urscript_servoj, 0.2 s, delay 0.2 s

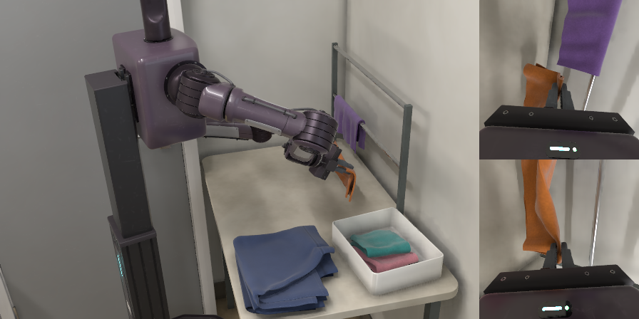R joints 70 40 -118 101 11 -65 14, 581 -145 179, 85 -9 -52, 52 -5 85, 9. L joints 12 7 -37 86 22 -39 -77, 635 47 180, 85 -9 -52, 52 -5 85, 6. Torso joints 881. Base. Camera -344 -1450 1081, 34 81 -47, 91 -42 -7
servoj([1.2266, 0.6989, -2.0557, 1.7683, 0.1928, -1.1261, 0.2481]) # right
rq_move(234) # right
servoj([0.2110, 0.1204, -0.6397, 1.5087, 0.3801, -0.6782, -1.3380]) # left
rq_move(242) # left
set_torso([0.881])
set_base([0.000, 0.000, 0.0000])

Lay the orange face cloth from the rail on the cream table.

servoj([1.2161, 0.6937, -2.0802, 1.7412, 0.2243, -1.1021, 0.2493]) # right
rq_move(237) # right
servoj([0.2147, 0.1093, -0.6550, 1.4702, 0.3922, -0.6568, -1.3369]) # left
rq_move(241) # left
set_base([0.000, 0.000, 0.0004])
